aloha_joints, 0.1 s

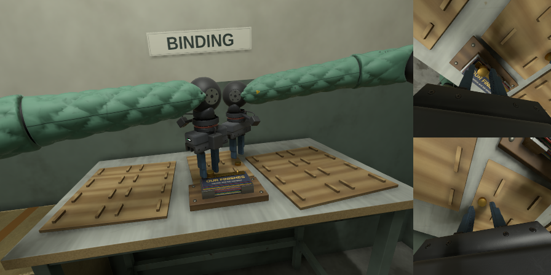R joints 109 42 -107 104 -78 82 -146, 775 -179 55, 0 0 -100, -42 91 0, 34. L joints 98 29 -89 112 98 -91 -79, 663 -25 76, 0 0 -100, 31 -95 0, 33. Torso joints 450. Camera 201 147 331, 89 -33 -30, -37 -93 -7
[1.716, 0.498, -1.559, 1.951, 1.704, -1.597, -1.371, 0.30, 1.905, 0.741, -1.876, 1.815, -1.363, 1.439, -2.554, 0.31, 0.450]

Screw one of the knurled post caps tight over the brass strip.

[1.727, 0.495, -1.572, 1.948, 1.714, -1.589, -0.897, 0.30, 1.905, 0.741, -1.876, 1.814, -1.363, 1.438, -2.554, 0.31, 0.450]
